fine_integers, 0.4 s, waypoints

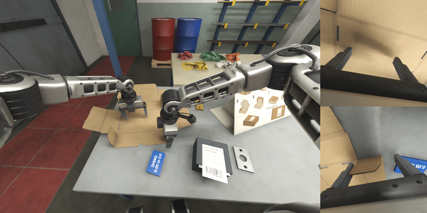R 380 -78 46, 4 3 -100, -100 4 -4, 100. L 530 68 28, 0 -7 -100, -1 -100 7, 104. Base. Head -8 44. Camera 122 -11 479, 71 -10 -69, -14 -99 0
38008,-7754,4640,-21414,22282,-182,9960,52999,6759,2837,30726,-180,-11,10401,0,0,0,-1393,7666

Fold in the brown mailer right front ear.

39151,-7612,5215,-21626,22526,459,9956,52911,7813,2001,31598,-719,147,10401,-35,1,-1,-1399,7647
